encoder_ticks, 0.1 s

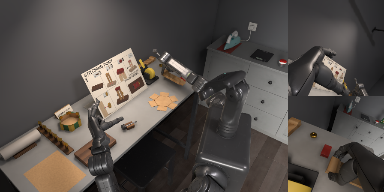R joints 48 62 -19 56 19 -87 93, 438 -765 69, 28 -12 -95, -40 -92 0, 40, tips 15 20 124, 23 74 125, 6 75 125, -9 41 57, -21 40 52. L joints 40 26 -14 117 83 -44 58, 446 43 353, -12 -99 3, -94 11 -31, 96, tips 15 12 123, 23 -106 124, 6 -106 125, -10 -40 66, -21 -39 60. Torso joints 358. Base. Camera 56 673 1000, 28 -74 -61, -93 -36 0
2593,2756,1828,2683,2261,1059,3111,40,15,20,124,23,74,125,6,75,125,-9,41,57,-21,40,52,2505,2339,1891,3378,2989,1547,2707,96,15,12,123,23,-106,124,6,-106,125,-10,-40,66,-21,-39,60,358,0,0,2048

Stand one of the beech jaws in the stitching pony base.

2572,2761,1841,2724,2276,1044,3123,25,19,58,110,21,53,120,5,55,118,-10,42,56,-21,41,52,2504,2339,1891,3379,2990,1547,2707,96,15,12,123,23,-106,124,6,-106,125,-10,-40,66,-22,-39,59,358,0,0,2048
